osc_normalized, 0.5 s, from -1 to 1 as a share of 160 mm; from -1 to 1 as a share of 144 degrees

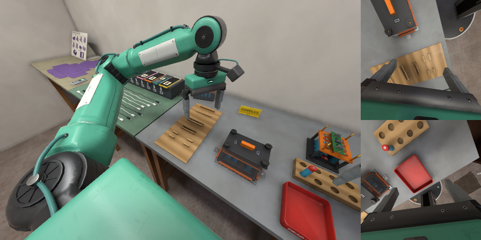R 401 -243 170, 0 0 -100, -42 -91 0, 110. L 433 176 210, -3 -8 -100, -86 51 -2, 110. Base. Head 35 42. Camera 122 48 461, 60 43 -67, 58 -81 0

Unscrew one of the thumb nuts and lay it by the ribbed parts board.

[-0.001, -0.002, 0.000, 0.000, 0.000, 0.000, -1.00, -0.042, -0.085, 0.024, 0.027, -0.014, -0.038, -1.00, 0.000, 0.000, 0.000, 0.000, 0.000]
